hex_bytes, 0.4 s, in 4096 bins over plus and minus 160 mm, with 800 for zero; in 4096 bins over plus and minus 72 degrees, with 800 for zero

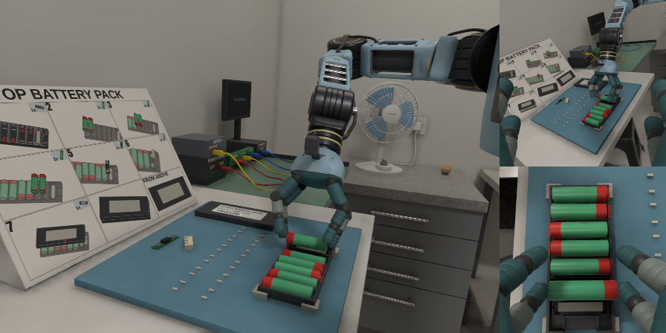R 95 211 494, -21 85 -49, -92 0 39, 56, tips 19 -37 131, 19 36 131, -19 39 131, -19 -39 131. L 171 -13 149, -29 7 95, 93 26 26, 112, tips 19 66 131, 19 -66 131, -19 -66 131, -19 66 131. Base. Camera 276, 1 22 98, 100 -4 0

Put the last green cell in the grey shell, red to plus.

7F580180C8008008007D78008008008008008008007F17F580081F7F7800800800800800800000800800800800800800800800800800800800800800800
